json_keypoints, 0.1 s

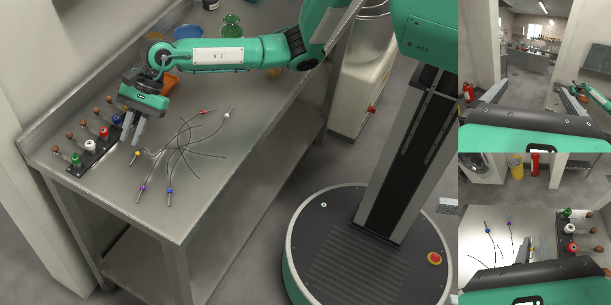R 411 -599 919, 70 1 -72, 17 -97 15, 19. L 576 66 1305, 35 -93 -7, -93 -35 -2, 110. Camera 909 -22 1782, -53 -32 -78, -52 85 0
{"right": {"points": [326.8, -600.5, 1005.3, 407.4, -580.0, 916.6, 413.9, -618.2, 922.4]}, "left": {"points": [533.5, 178.0, 1313.8, 515.3, 43.1, 1304.0, 636.9, 89.2, 1306.4]}}

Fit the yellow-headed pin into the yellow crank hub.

{"right": {"points": [310.1, -606.6, 979.2, 398.4, -576.1, 900.7, 404.9, -619.6, 903.5]}, "left": {"points": [533.0, 177.7, 1314.0, 514.8, 42.8, 1304.1, 636.4, 88.9, 1306.7]}}
